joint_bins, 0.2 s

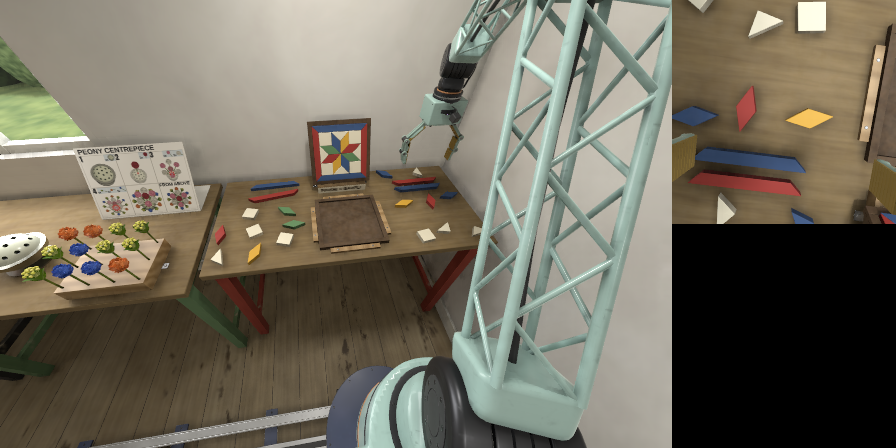R joints 19 38 91 0 51 -19, 813 -273 223, 0 0 -100, 0 100 0, 176. Torso joints 108. Base. Camera 58 200 736, 66 -9 -74, -13 -99 0

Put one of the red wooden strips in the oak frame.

128 128 128 128 128 128 255 114 128 128 128
